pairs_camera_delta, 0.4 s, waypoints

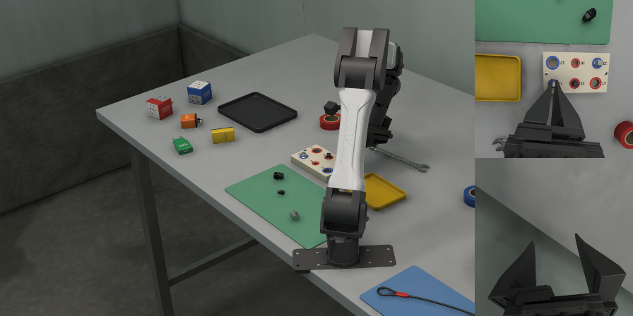R 806 -105 1747, 7 90 44, -99 2 12, 75. L 237 -5 1819, -30 90 32, -41 -43 81, 6. Camera 964, -9 -86 -50

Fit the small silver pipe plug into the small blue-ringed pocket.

R: position x=+0 y=+0 z=+0 | L: position x=+1 y=+5 z=+3 rotation rx=-0.1 ry=-0.1 rz=+0.1 grip=-4
